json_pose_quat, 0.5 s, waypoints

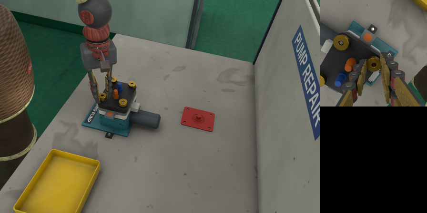R 478 -216 155, 0 1 -100, -96 -27 0, 25. Camera 525 -852 737, 16 69 -71, 99 -13 10
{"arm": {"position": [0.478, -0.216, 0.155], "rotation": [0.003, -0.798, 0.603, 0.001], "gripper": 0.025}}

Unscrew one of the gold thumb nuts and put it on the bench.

{"arm": {"position": [0.478, -0.217, 0.156], "rotation": [0.002, -0.942, 0.336, 0.000], "gripper": 0.014}}
